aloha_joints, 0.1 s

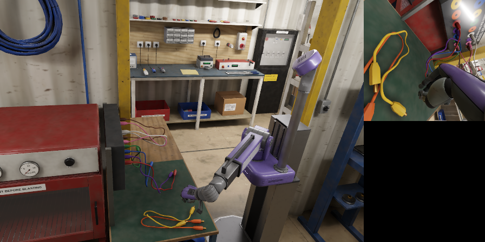R joints -39 85 115 -49 -99 70, 568 229 99, -19 -42 -89, 76 -63 13, 0, tips 16 42 121, 23 59 122, 6 55 123, -8 31 78, -18 32 70. Torso joints 703. Base. Camera 988 1286 1157, -28 -85 -45, -96 28 8
[-0.678, 1.480, 0.115, -0.859, -1.723, 1.213, 0.00, 0.016, 0.042, 0.121, 0.023, 0.059, 0.122, 0.006, 0.055, 0.123, -0.008, 0.031, 0.078, -0.018, 0.032, 0.070, 0.703, 0.000, 0.000, 0.000]

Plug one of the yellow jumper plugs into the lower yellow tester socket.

[-0.724, 1.416, 0.116, -0.872, -1.726, 1.201, 0.10, 0.015, 0.033, 0.122, 0.023, 0.062, 0.123, 0.006, 0.062, 0.123, -0.009, 0.032, 0.077, -0.018, 0.032, 0.071, 0.703, 0.000, 0.000, 0.000]
